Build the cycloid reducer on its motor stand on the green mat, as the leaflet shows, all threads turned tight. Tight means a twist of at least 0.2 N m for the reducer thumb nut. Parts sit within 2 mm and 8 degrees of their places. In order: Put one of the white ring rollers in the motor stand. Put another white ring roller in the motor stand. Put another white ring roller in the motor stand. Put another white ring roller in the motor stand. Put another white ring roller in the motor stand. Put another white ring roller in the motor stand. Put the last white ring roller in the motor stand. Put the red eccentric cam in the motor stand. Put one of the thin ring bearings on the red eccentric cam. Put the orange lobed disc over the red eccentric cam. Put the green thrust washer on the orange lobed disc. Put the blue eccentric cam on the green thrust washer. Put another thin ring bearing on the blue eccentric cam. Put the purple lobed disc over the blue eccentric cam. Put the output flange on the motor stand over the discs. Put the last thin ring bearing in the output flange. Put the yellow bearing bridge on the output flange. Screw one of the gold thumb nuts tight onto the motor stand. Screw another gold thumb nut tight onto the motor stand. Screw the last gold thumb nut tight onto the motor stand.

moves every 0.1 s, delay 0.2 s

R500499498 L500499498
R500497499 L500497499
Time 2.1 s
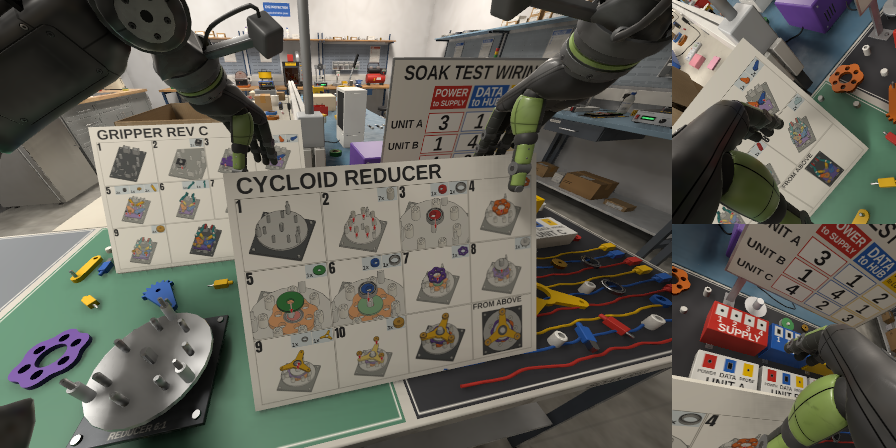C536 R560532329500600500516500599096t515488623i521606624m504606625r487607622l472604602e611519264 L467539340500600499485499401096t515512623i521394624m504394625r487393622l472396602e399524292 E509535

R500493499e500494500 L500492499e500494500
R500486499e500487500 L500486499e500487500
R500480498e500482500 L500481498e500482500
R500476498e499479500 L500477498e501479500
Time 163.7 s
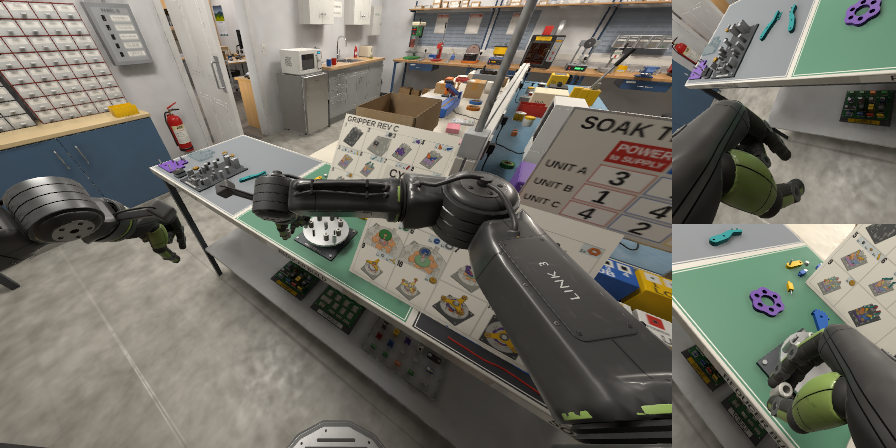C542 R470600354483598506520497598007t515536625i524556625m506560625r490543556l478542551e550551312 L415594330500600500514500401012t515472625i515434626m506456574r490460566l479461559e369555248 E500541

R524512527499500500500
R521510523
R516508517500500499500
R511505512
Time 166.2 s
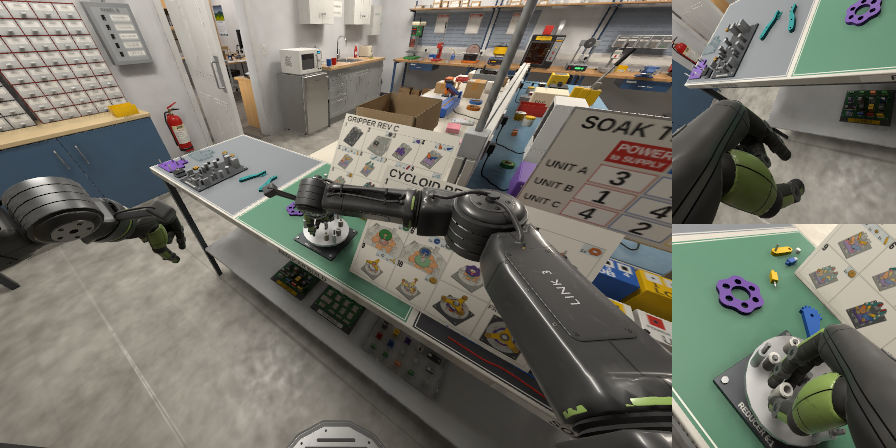C542 R484612371485599505520498598007t514536624i524556625m506560625r490543556l478542551e557558312 L415594330500600500514500401012t515472625i515434626m506456574r490460566l479461559e369555247 E500541

R501507499t500507498i500499500m500493497
R501508498
R501506498
R501503499
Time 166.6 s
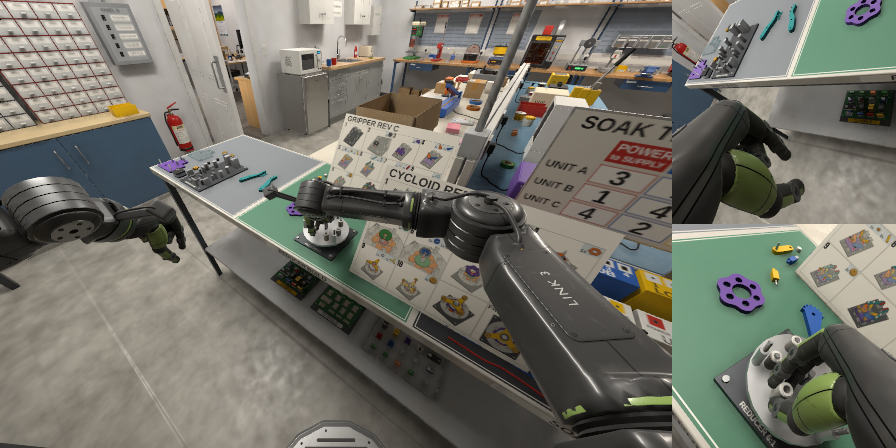C542 R484614372485599505520498598007t514536624i524556625m506560625r490543556l478542551e556559312 L415594330500600500514500401012t515472625i515434626m506456574r490460566l479461559e369555247 E500541

hold
hold
R501499498
Rt500506499m500495498
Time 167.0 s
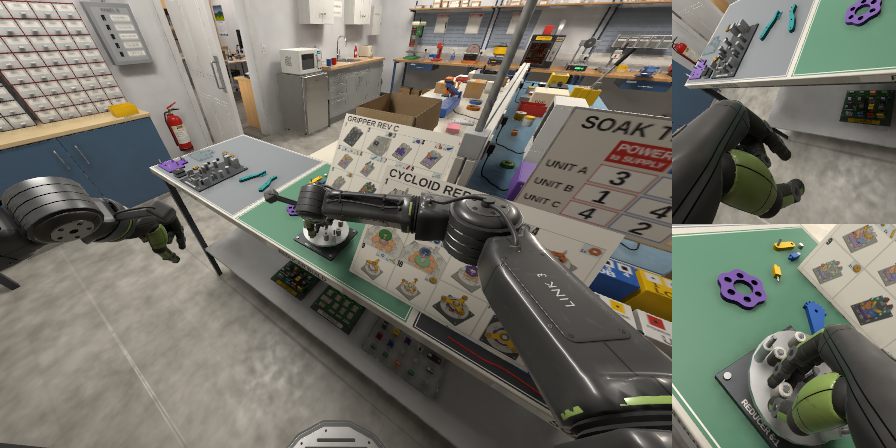C542 R484616371485599505520498598007t514536624i524556626m506560625r490543556l478542551e556560312 L415594330500600500514500401012t515472625i515434626m506456574r490460566l479461559e369555247 E500541

Rt500502500i500499500m500498500
Rt500499500i500501500m500501500
Rt500497500i500503500m500503500
Rt500495500i500505500m500504500
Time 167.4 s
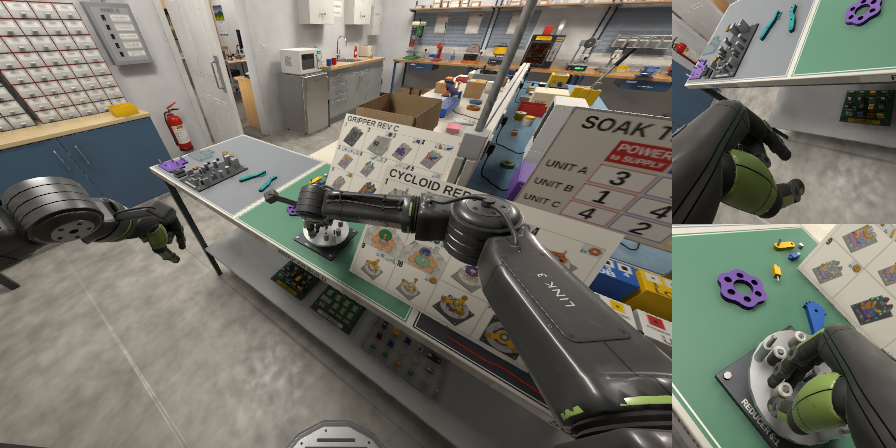C542 R484616371485599505520498598008t514536624i524556626m506561625r490543556l478542551e556560312 L415594330500600500514500401012t515472625i515434626m506456574r490460566l479461559e369555247 E500541

Rt500496500m500503500
Ri500505500r500500501l500500501
Rm500499500r500498503l501498503
Rt501499500r500499503l501498505
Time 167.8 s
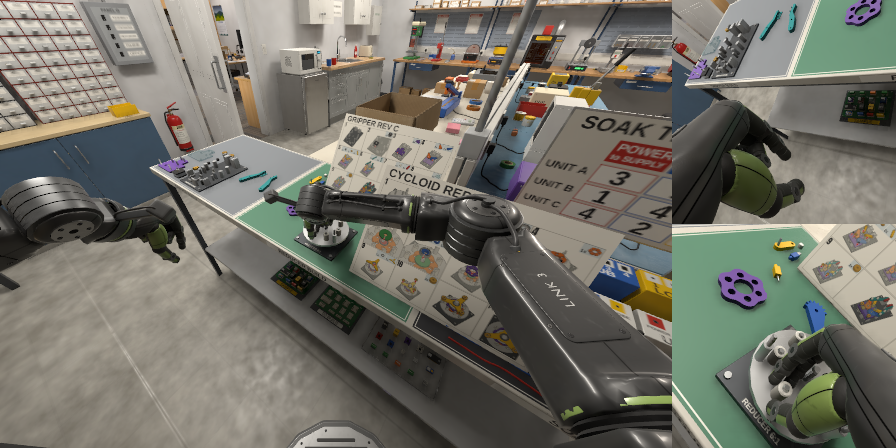C542 R484616371485599505520498598016t514532624i524560626m506565626r490543556l478542551e556560312 L415594330500600500514500401012t515472625i515434626m506456574r490460566l479461559e369555247 E500541

Rr500498506l500499503
R501496499r500499504l500499502
R501485499l500500502
R501472500r500500502e500484501
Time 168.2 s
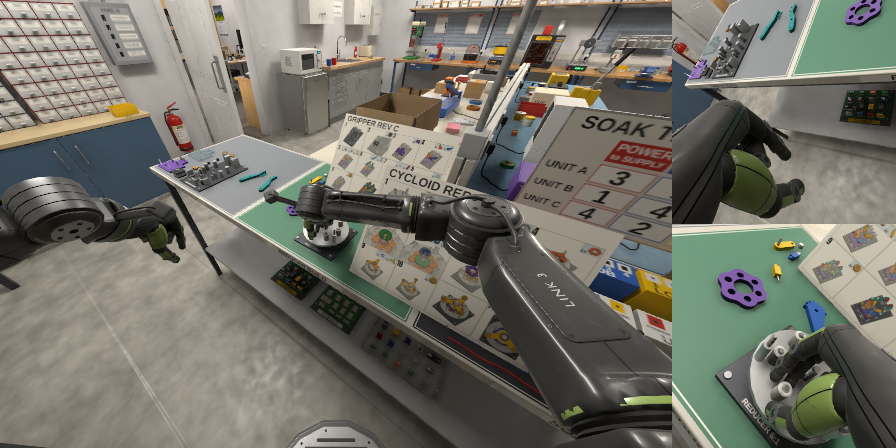C542 R484616371485599505520498598018t515531624i524564626m506564626r490542560l479540555e556560312 L415594330500600500514500401012t515472625i515434626m506456574r490460566l479461560e369555247 E500541

R501459499r500500502e499476500
R501451499r500500502l500500502e499474499
R501447499r500500502e498475498
R501445500e496474497
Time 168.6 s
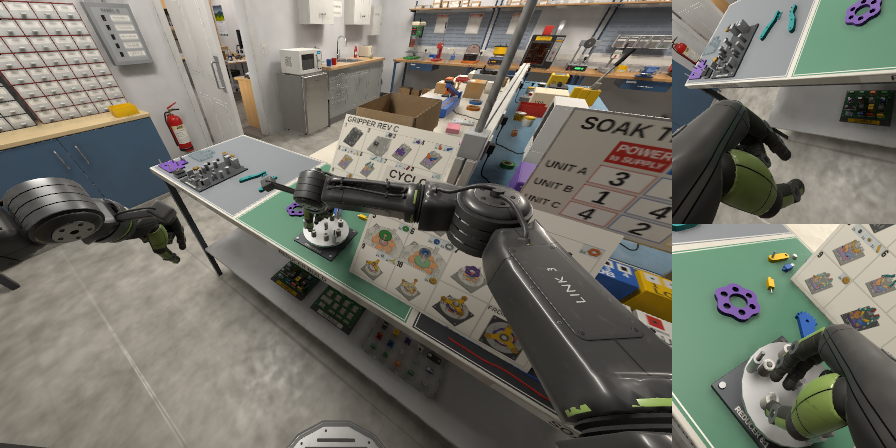C542 R483605371484599505520498598018t515530624i524564626m506564626r490541564l478540557e557554312 L415594330500600500514500401012t515472625i515434626m506456574r490460566l479461559e369555247 E500541

R501447499l501500501e494474496
R501446499e493474495
R501446499e491474494
R503447499e489475494
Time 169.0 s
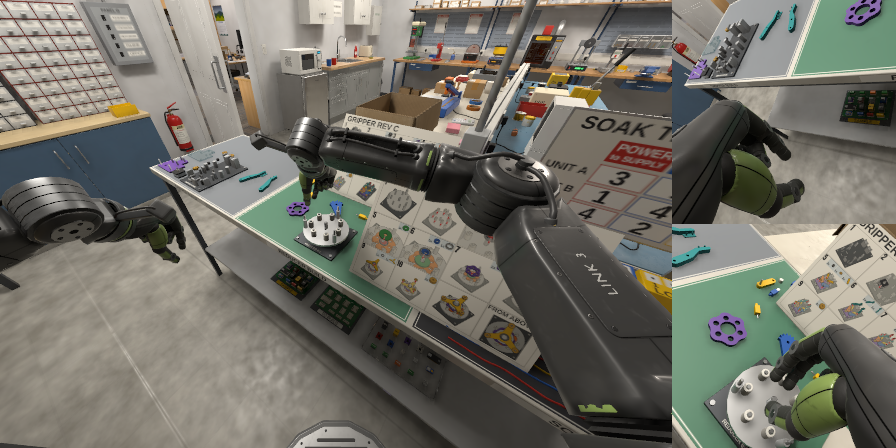C542 R484582371484599505520498598018t515530624i524564626m506564626r490541566l478540559e556542311 L415594330500600500514500401012t515472625i515434626m506456574r490460566l479461559e369555247 E500541

R512451498e499477493
R522459496
R537474495500501499500
R549489493499501499500
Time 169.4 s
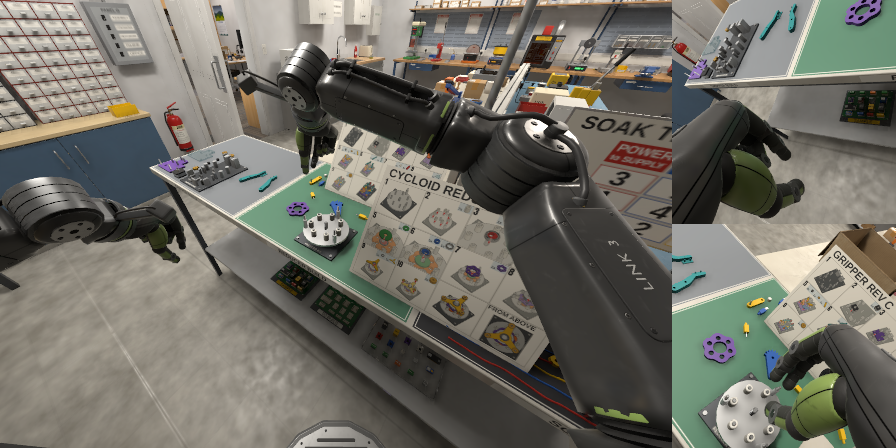C542 R485560371485599505520498598018t515530624i524564626m506564626r490541566l479540559e555531308 L415594330500600500514500401012t515472625i515434626m506456574r490460566l479461559e369555247 E500541

R554498493499501499500
R554499493499501499500e544502492
R553499492499501498500e542501489
R552499492e541503487
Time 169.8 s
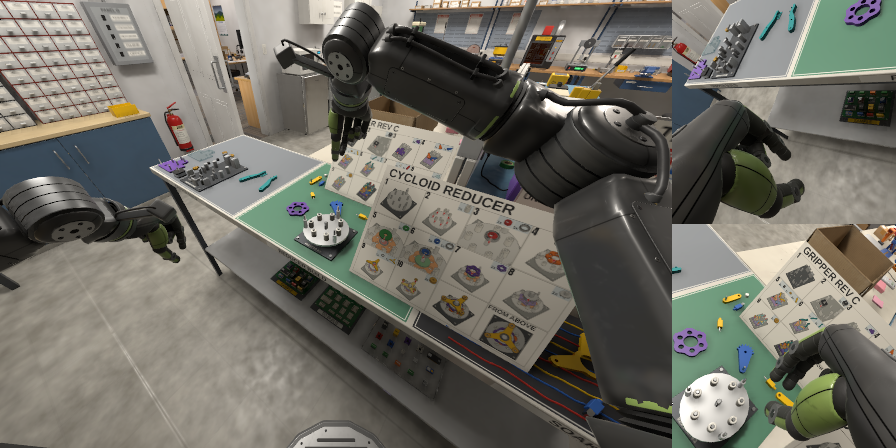C542 R504553369486599505521498598018t515530624i524564626m506564626r490541566l479540559e571529306 L415594330500600500514500401012t515472625i515434626m506456574r490460566l479461559e369555247 E500541

R553499492499501499500
R553499492499501498500
R553499492
R553499493499501499500
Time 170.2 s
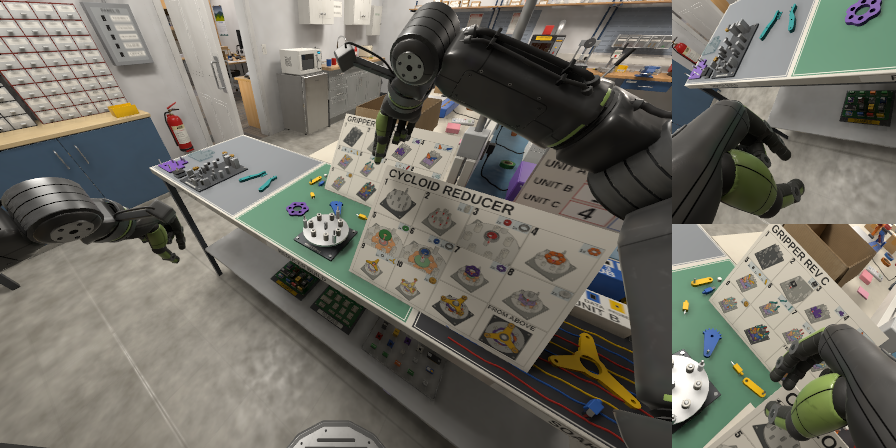C542 R527553366488599504523499597018t515530624i524564626m506564626r490541566l479540559e590531300 L415594330500600500514500401012t515472625i515434626m506456574r490460566l479461559e369555247 E500541

R553499493499501498500e531506479
R553499492e530505477
R552499492500501499500e528506476
R552499492499501498500
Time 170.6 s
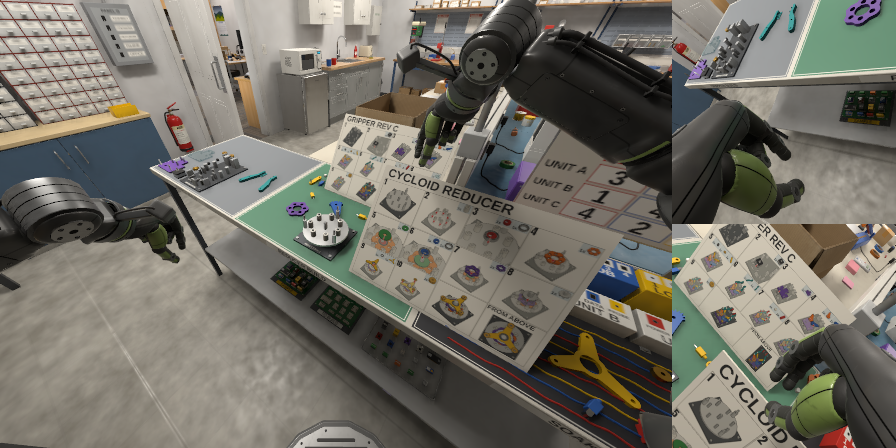C542 R550553363490599503524499597018t515530624i524564626m506564626r490541566l479540559e605534291 L415594330500600500514500401012t515472625i515434626m506456574r490460566l479461559e368555247 E500541

R553499492499501498500
R553499492
R553499492500501499500
R553499493499501498500
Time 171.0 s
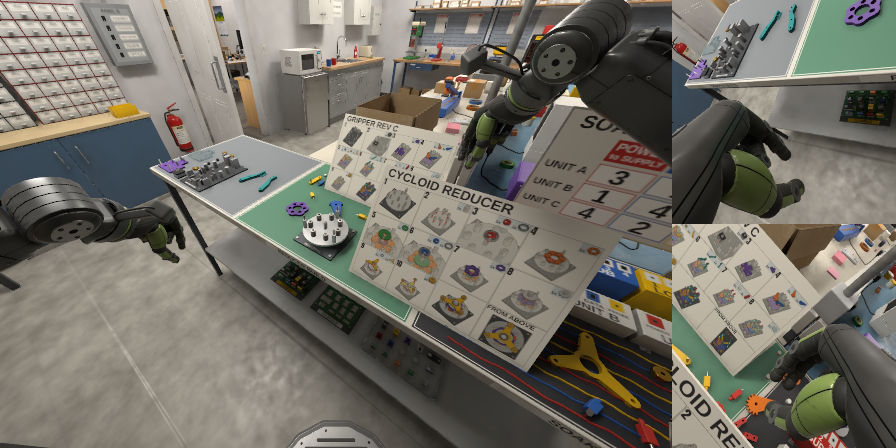C542 R573553360492600503525499597018t515530624i524564626m506564626r490541566l479540559e616537281 L414594330500600500514500401012t515472625i515434626m506456574r490460566l479461559e368555247 E500541

R552499493499501498500
R552499492499501498500e512504481
R552499492500501498500e510502483
R552499492e509503484
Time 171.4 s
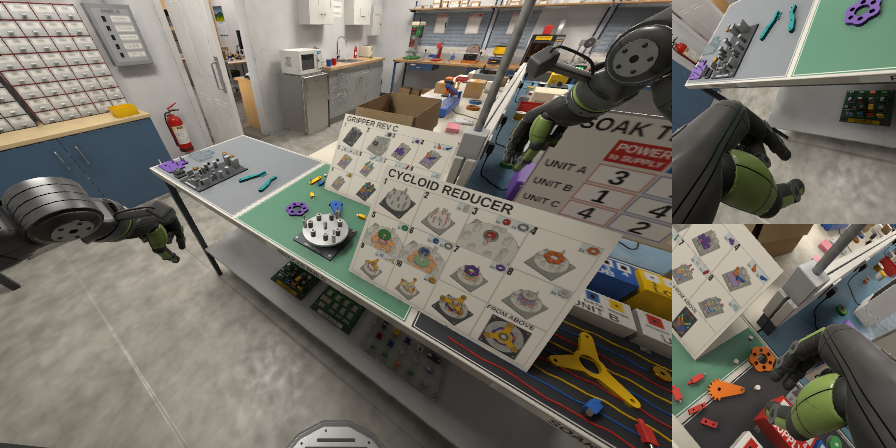C542 R597553358494600502526500596018t515530624i524564626m506564626r490541566l479540559e623541272 L414594330500600500514500401012t515472625i515434626m506456574r490460566l479461559e368555247 E500541

R552499492500501499500
R552498492499501498500
R552500492499501498500
R552499493500501498500
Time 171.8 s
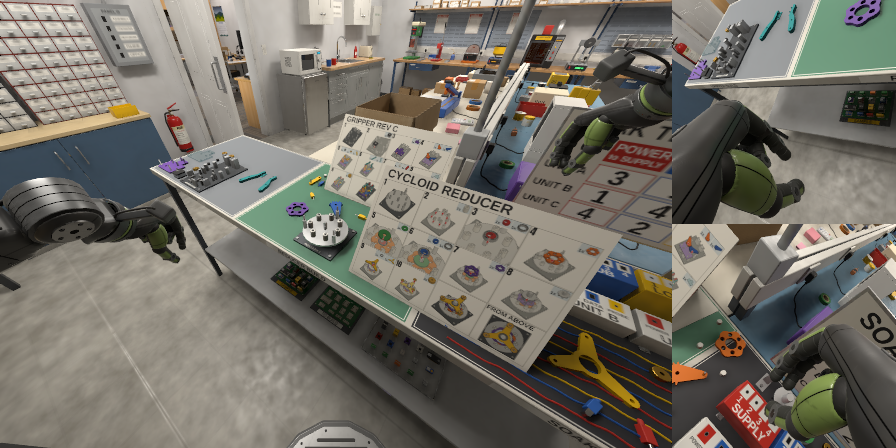C542 R620553355496600502527500596018t515530624i524564626m506564626r490541566l479540559e627543265 L414594330500600500514500401012t515472625i515434626m506456574r490460566l479461559e368555247 E500541

R552499493500501498500
R551501492
R544511493500501498500
R534524494
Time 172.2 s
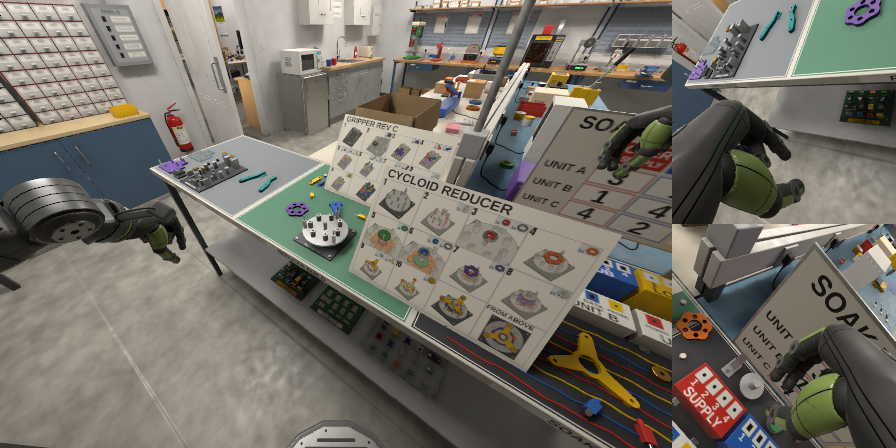C542 R643554352498600500529500596018t515530624i524564626m506564626r490541566l479540559e628543264 L414594330500600500514500401012t515472625i515434626m506456574r490460566l479461560e368555247 E500541

R520538496
R507548498e509516483
R500551498
R498551498
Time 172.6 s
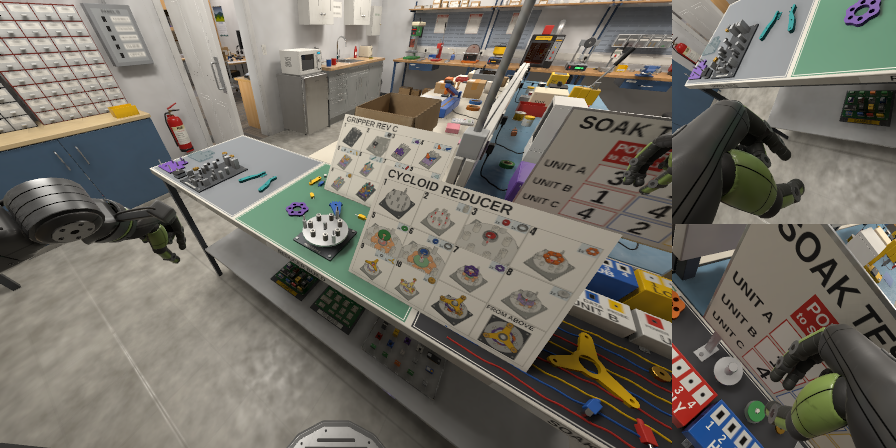C542 R658564350500600500529500596018t515530624i524564626m506564626r490541566l479540559e629547262 L414594330500600500514500401012t515472625i515434626m506456574r490460566l479461559e368555247 E500541

R498550498500500500500
R499547499
R499539499
R499528499
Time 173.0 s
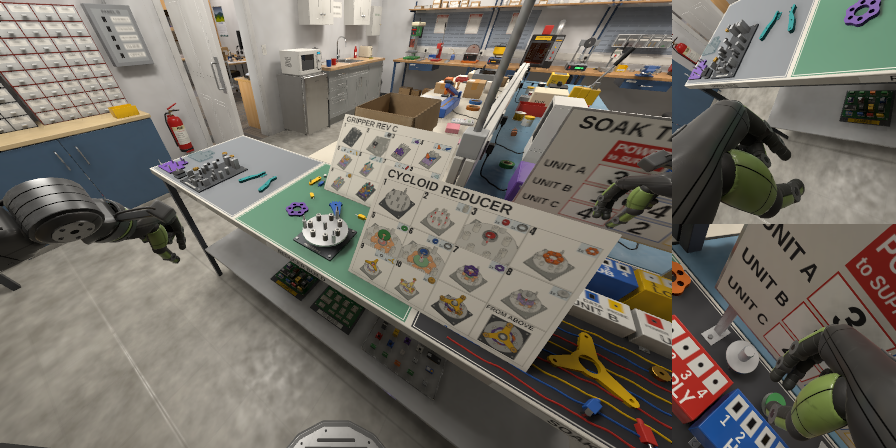C542 R659587350500600500529500596018t515530624i524564626m506564626r490541566l479540559e632554255 L414594330500600500514500401012t515472625i515434626m506456574r490460566l479461559e368555248 E500541

R499514498
hold
hold
hold
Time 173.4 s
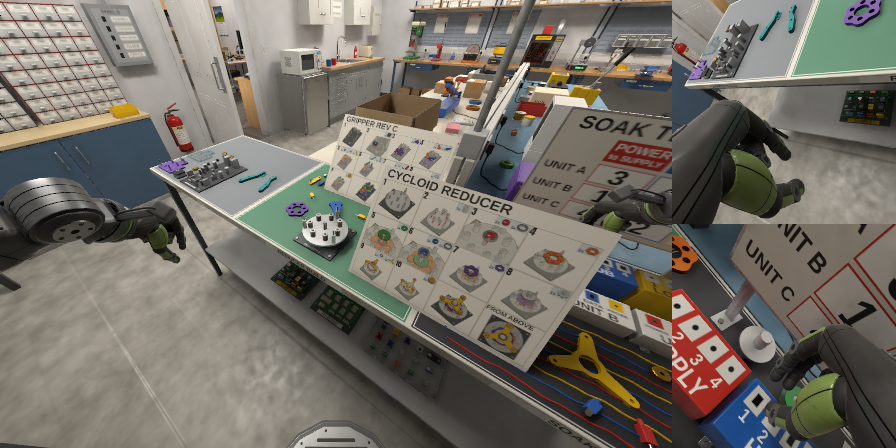C542 R658601350500600500530500596018t515530624i524564626m506564626r490541566l479540559e632557254 L414594330500600500514500401012t515472625i515434626m506456574r490460566l479461559e368555248 E500541

hold
hold
R499498499
R498498500
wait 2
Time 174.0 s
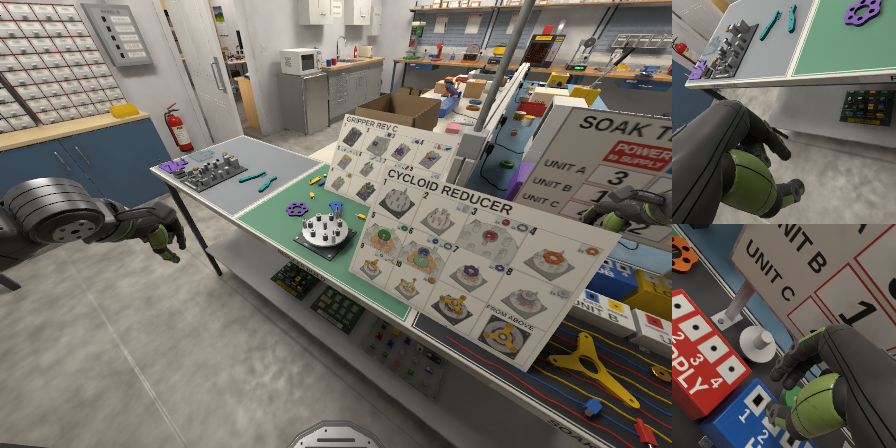C542 R658601350500600500530500596018t515530624i524564626m506564626r490541566l479540559e632557254 L414594330500600500514500401012t515472625i515434626m506456574r490460566l479461559e368555248 E500541

hold
B498500496
B493498483
B486497466
B480496451
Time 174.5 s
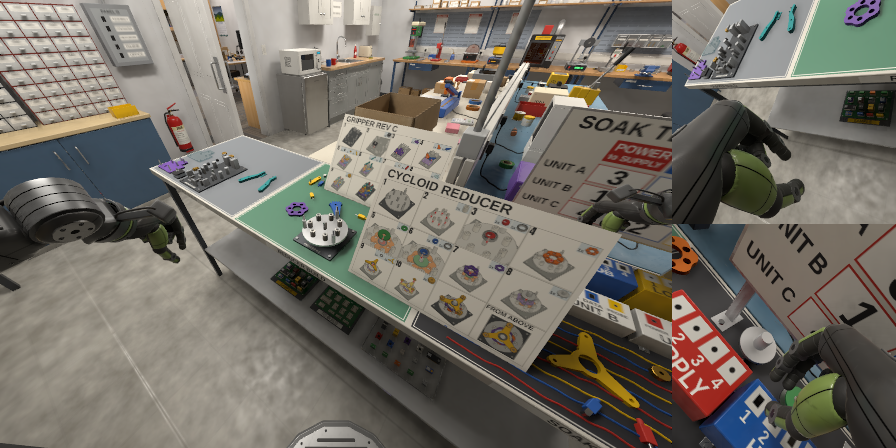C542 R658601350500600500529500596018t515530624i524564626m506564626r490541566l479540559e632557253 L414594330500600500514500401012t515472625i515434626m506456574r490460566l479461559e368555247 E500541

R501498495 B476495441
B474495436
B474495438
B477495446
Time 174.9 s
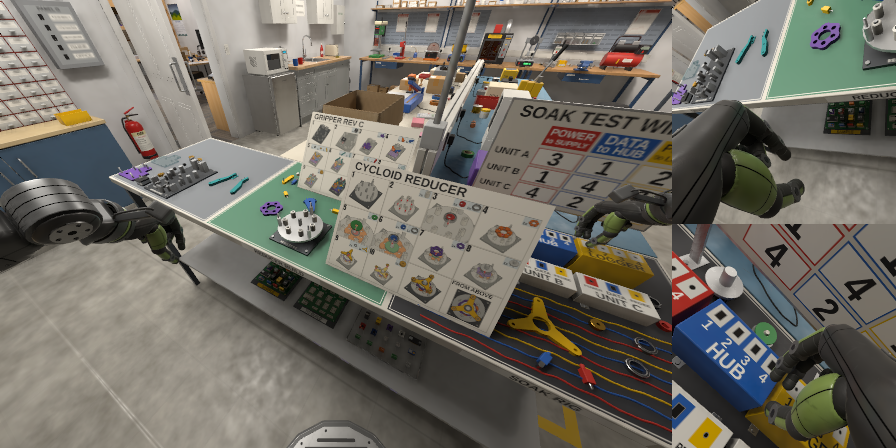C542 R658600349500600500530500596018t515530624i524564626m506564626r490541566l479540559e633556252 L414594329500600500514500401012t515472625i515434626m506456574r490460566l479461559e368555246 E500541

B483496459
B491498476
hold
hold
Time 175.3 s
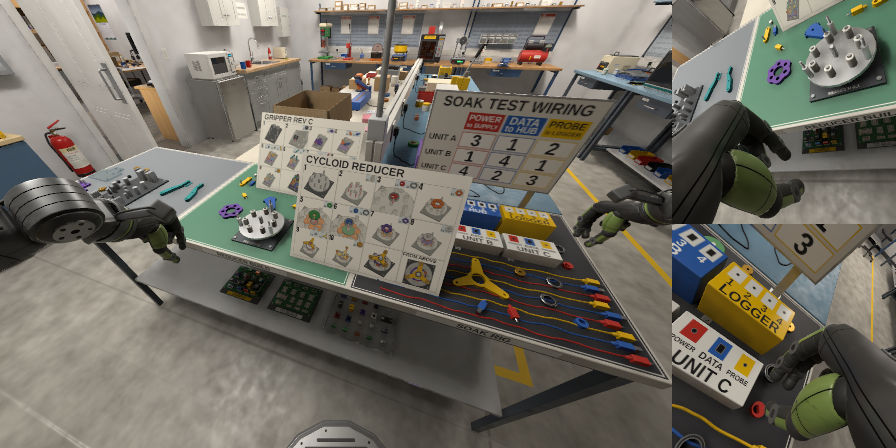C542 R658601350500600500530500596018t515530624i524564626m506564626r490541566l479540559e632557255 L414594330500600500514500401012t515472625i515434626m506456574r490460566l479461559e367555249 E500541

hold
hold
hold
hold
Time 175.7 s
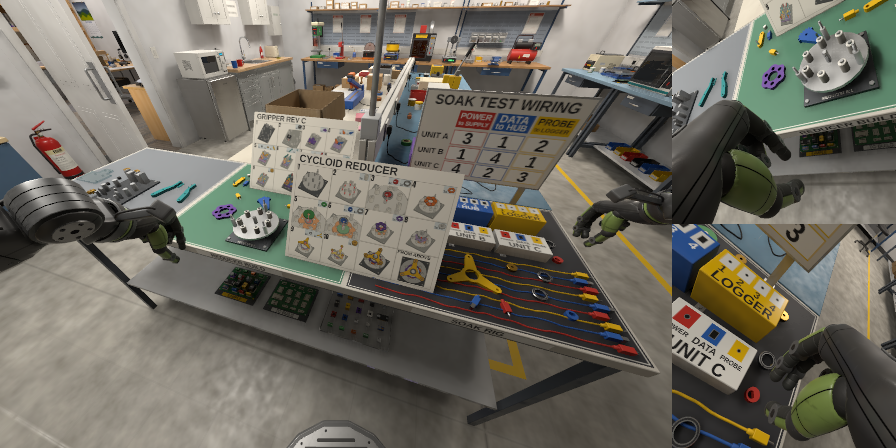C542 R658601350500600500529500596018t515530624i524564626m506564626r490541566l479540559e633557253 L414594330500600500514500401012t515472625i515434626m506456574r490460566l479461560e368555247 E500541

hold
hold
hold
hold
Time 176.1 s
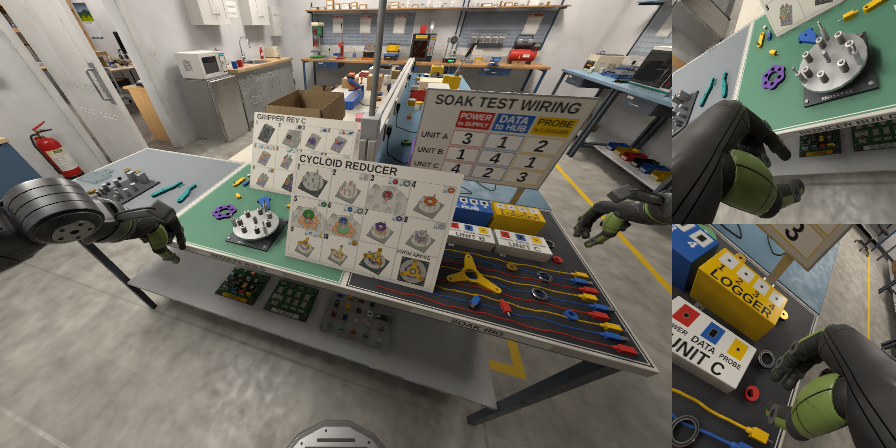C542 R658601350500600500530500596018t515530624i524564626m506564626r490541566l479540559e632557254 L414594330500600500514500401012t515472625i515434626m506456574r490460566l479461559e368555248 E500541

R503509500t500491500i500508500m500508500
R507520502
R510527504
R511529505
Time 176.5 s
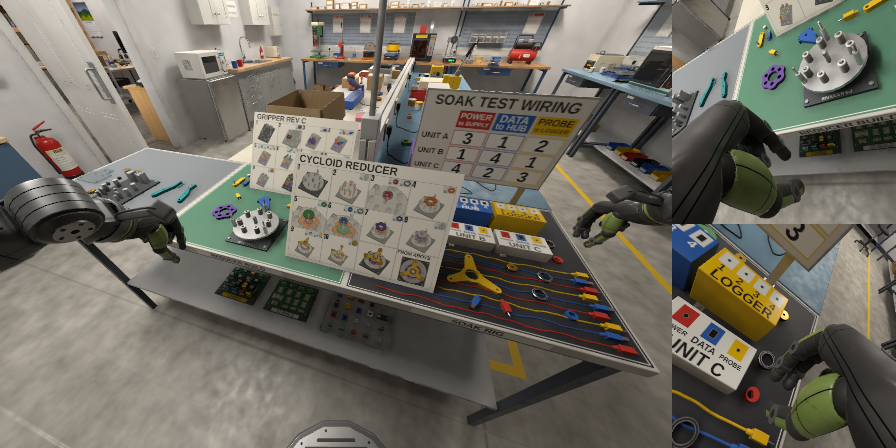C542 R659602350500600500530500596021t515529624i524565626m506565626r490541566l479540559e632557254 L414594330500600500514500401012t515472625i515434626m506456574r490460566l479461560e368555248 E500541

R508526503
R504518501
R502508499
R500501499
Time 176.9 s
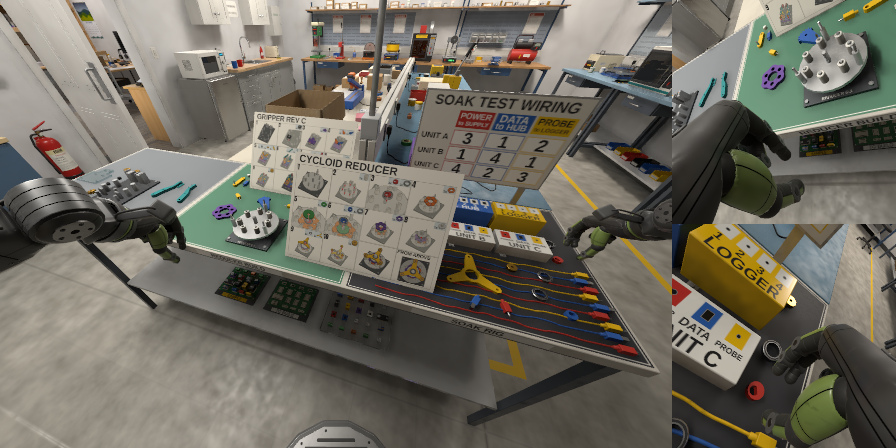C542 R663615352500600500529500596035t515522624i524572626m506572626r490541566l479540559e631560258 L414594330500600500514500401012t515472625i515434626m506456574r490460566l479461560e368555247 E500541

hold
hold
R497505503500503500500
R496511506500505500500
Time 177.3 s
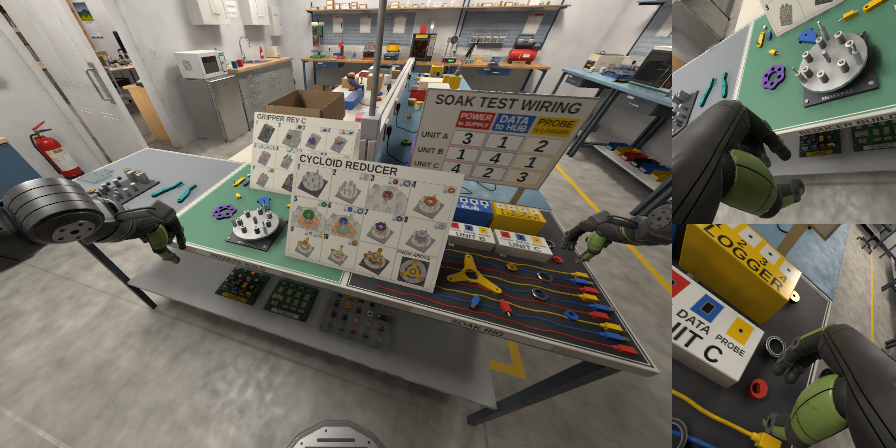C542 R664617353500600500530500596035t515521624i524572626m506572626r490541566l479540559e630561259 L414594330500600500514500401012t515472625i515434626m506456574r490460566l479461559e368555248 E500541

R495515506500505500500
R497515503500504499500
R498513501
R499509500
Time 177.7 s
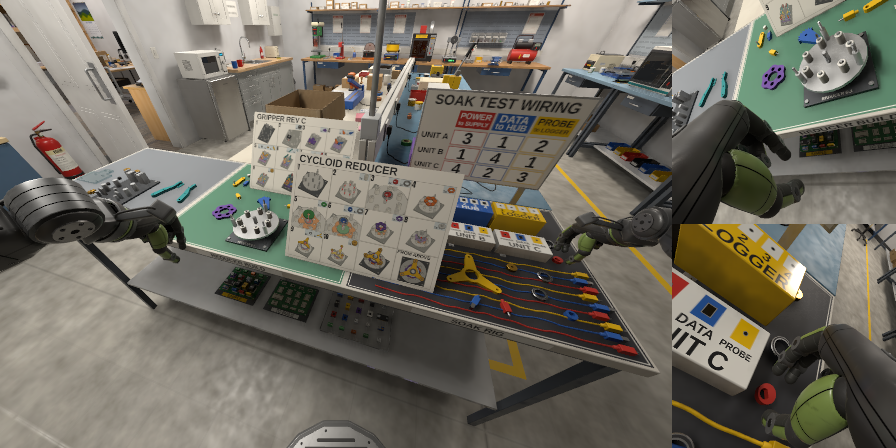C542 R662622355500600500535500594035t515521624i524572626m506572626r490541566l479540559e629563261 L414594330500600500514500401012t515472625i515434626m506456574r490460566l479461559e368555248 E500541

R499504499
hold
hold
hold
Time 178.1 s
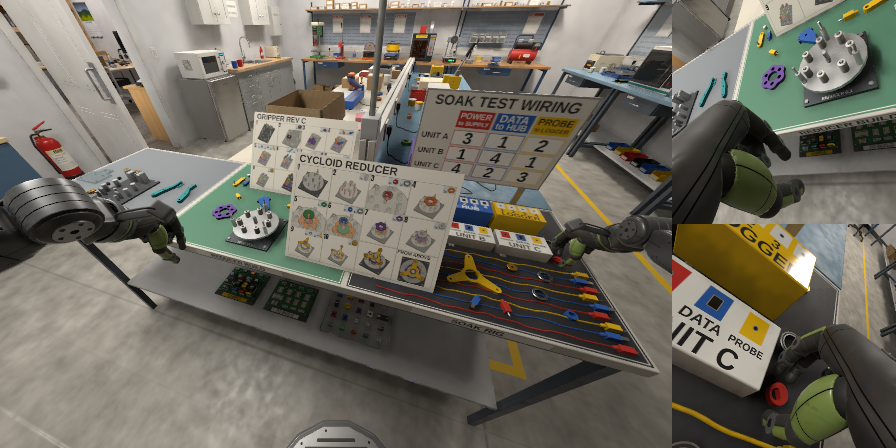C542 R662626356500600500537500593035t515521624i524572626m506572626r490541566l479540559e629564263 L414594330500600500514500401012t515472625i515434626m506456574r490460566l479461559e368555247 E500541

Rt500506500i500494500m500494500
hold
Ri500493500m500494500
Rt500505500i500493500m500494500
Rt500504500i500493500m500494500
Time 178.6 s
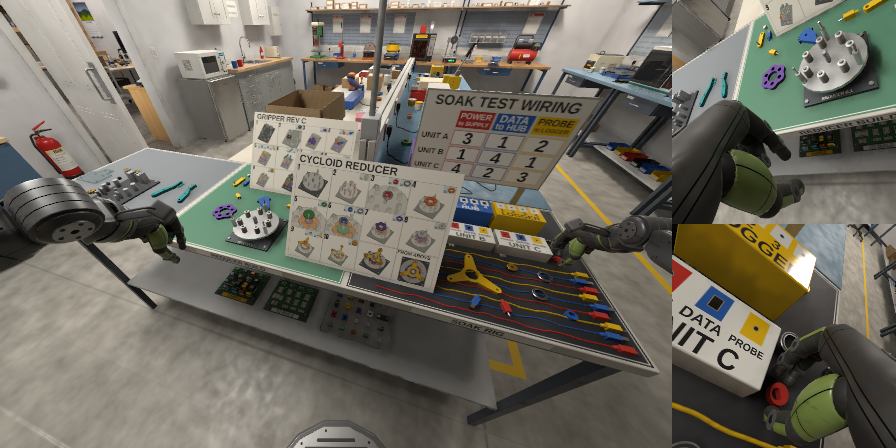C542 R662626356500600500537500593026t515526624i524568626m506566626r490541566l479540559e629564262 L414594330500600500514500401012t515472625i515434626m506456574r490460566l479461559e368555248 E500541

Rt500504500i500493499m500494499
Rt500499500i499492499m500499499
Ri499493499
Rt500505499i499498500m500497499
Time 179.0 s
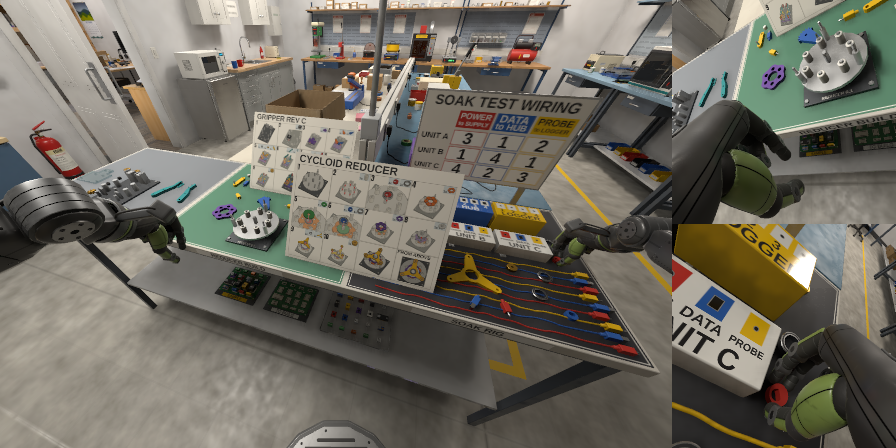C542 R662626356500600500536500593018t515529625i524561626m506562626r490541566l479540559e629564262 L414594330500600500514500401012t515472625i515434626m506456574r490460566l479461559e368555248 E500541

Rt501511498i499498499m500495499r500500498l500500498
Ri500499499r500500497
Rt501511498i500498499l500500497
Rt501509498m500495498r500500497
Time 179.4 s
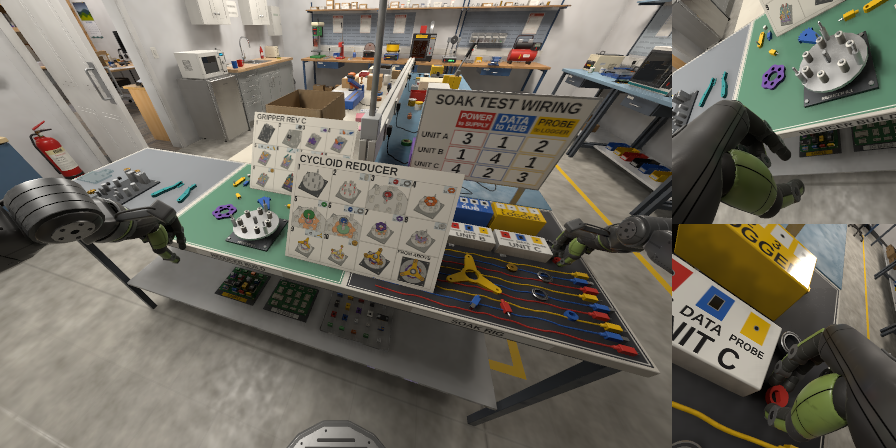C542 R662626356500600500536500593016t515529625i524559626m506561626r490541565l479540558e629564263 L414594330500600500514500401012t515472625i515434626m506456574r490460566l479461559e368555248 E500541

Ri499497499r500500497l501501498
hold
R500494499r500500497l500501498
R500484499
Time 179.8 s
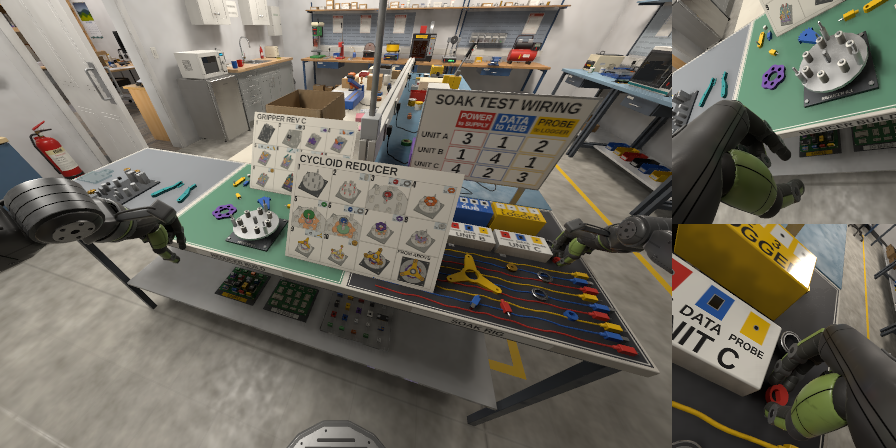C542 R662627356500600500536500593016t515529625i524559626m506561626r490541561l479540555e629564263 L414594330500600500514500401012t515472625i515434626m506456574r490460566l479461559e368555248 E500541

R498475494
R494471484t500509498r500501498l500501498
R487475472
R478486463500501501500
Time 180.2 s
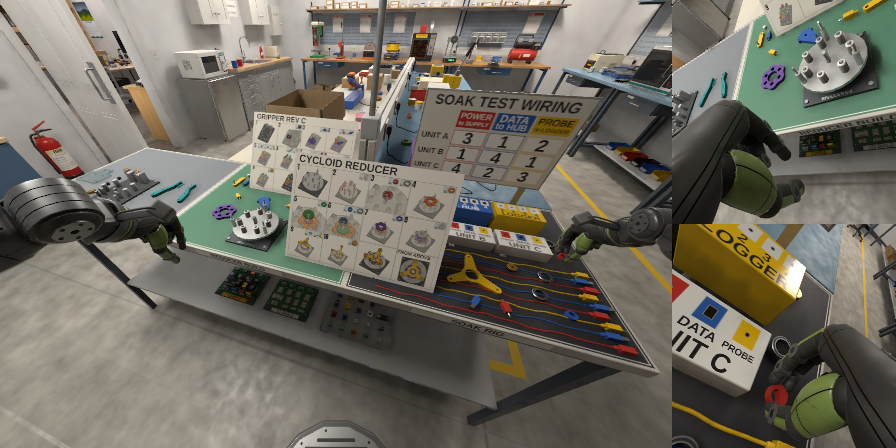C542 R661619354500600500536500593016t515529625i524559626m506561626r490541559l478541554e630562260 L414594330500600500514500401012t515472625i515434626m506456574r490460566l479461559e368555247 E500541

R467493465500502501500
R456494475500503500500i500497499m500497499r499501500
R449493486500504500500t500502499i500497499m500498500
R446493492500505501500t499500502i501497501m500498502r500499509l501497508
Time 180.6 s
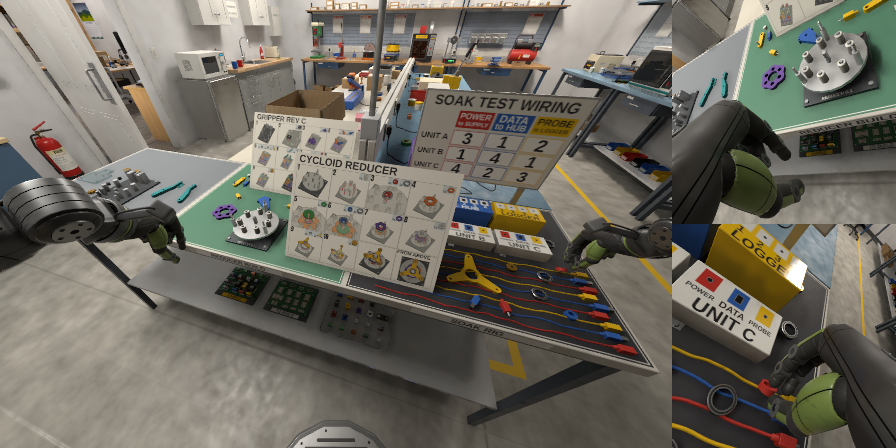C542 R650614340500600500539500592004t515537623i523556625m506557624r490541558l478542552e634558243 L414594330500600500514500401012t515472625i515434626m506456574r490460566l479461559e368555248 E500541

R447493495500505501500m500498501
R446493495499505500500t500500501i500498501m500497501
R446493495499505500500t500505500i500496500m500496500r500500502l500500502
R455494496500504501500t500504499i499498500m500499500
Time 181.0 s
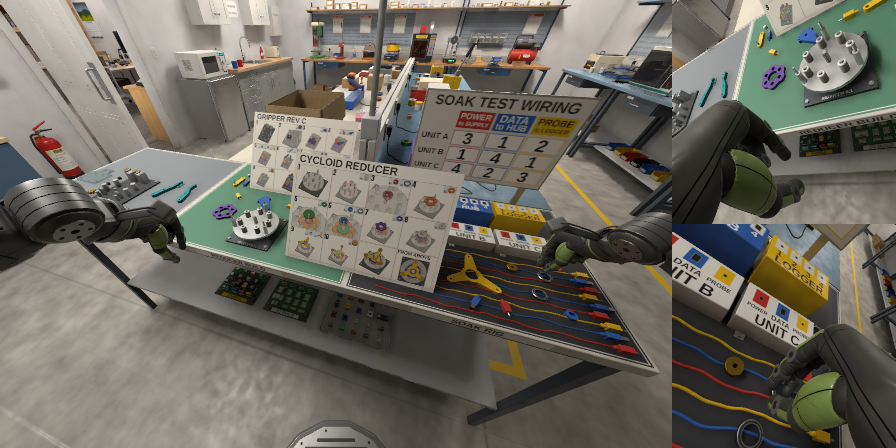C542 R628611336500600501545499589002t515537625i524554626m506554625r490540565l479539559e635557239 L414594330500600500514500401012t515472625i515434626m506456574r490460566l479461559e368555248 E500541

R477497497t501508498i499496499m500498499r500500498l500501498
Rt501508497i499496498m500497498r500500497l501500497
Rt501507498l501500497
R502498499500500500500t500503499i500498499m500499499r500500498
